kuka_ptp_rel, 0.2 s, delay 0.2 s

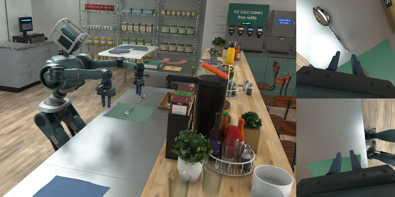R joints 118 50 -114 107 -73 84 -38, 440 -234 112, 0 1 -100, -100 1 0, 26. L joints 91 37 -85 84 90 -96 89, 526 196 79, 0 1 -100, 67 -75 -1, 33. Torso joints 319. Base. Camera 1119 -1814 749, -23 92 -32, 96 26 4

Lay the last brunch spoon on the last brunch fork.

R: PTP_REL {A1 0.16, A2 -0.06, A3 0.10, A4 -0.18, A5 0.21, A6 0.23, A7 -0.11}
L: PTP_REL {A1 0.02, A2 2.69, A3 0.46, A4 -0.20, A5 -0.16, A6 -0.38, A7 13.88}
SET_torso({t1 -2.1})
